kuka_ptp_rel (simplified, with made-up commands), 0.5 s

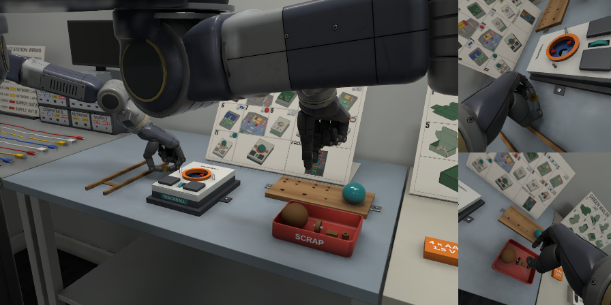R joints 97 100 -88 133 73 -57 45, 370 -294 153, 0 0 -100, 100 0 0, 12, tips 15 28 124, 15 66 126, 6 44 74, -10 40 66, -21 39 59. L joints 53 83 -110 106 64 -37 20, 463 117 16, 0 0 -100, -72 69 -1, 5, tips 18 -32 106, 18 -60 108, 7 -43 67, -10 -40 59, -21 -39 54. Torso joints 520. Base. Camera -270 -466 382, 83 45 -32, 48 -88 0

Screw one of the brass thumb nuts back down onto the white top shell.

R: PTP_REL {A1 0.03, A2 0.56, A3 1.04, A4 -0.16, A5 1.30, A6 -0.34, A7 -0.32}
R: GRIP(12.2)
L: PTP_REL {A1 -2.74, A2 6.84, A3 9.47, A4 8.45, A5 -3.96, A6 -13.97, A7 23.19}
L: GRIP(0.0)
L: SET_middle({middle_x 0.0, middle_y -1.0, middle_z -2.8})
L: SET_ring({ring_x -0.9, ring_y -0.9, ring_z -1.4})
L: SET_little({little_x -0.5, little_y -1.1, little_z -0.9})
SET_torso({t1 -4.3})
